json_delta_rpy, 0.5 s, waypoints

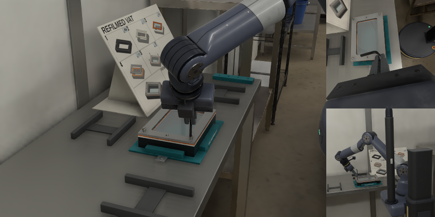R 471 315 972, 10 -57 -82, -99 -17 0, 5. Base. Camera 220 1150 1382, 33 -85 -40, -94 -35 -1

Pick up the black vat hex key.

{"arm": {"position": {"x": -0.1, "y": 0.7, "z": -4.8}, "grip": 0.00}, "base": {"forward": 0.0, "left": -0.2, "turn_left": 0.0}}
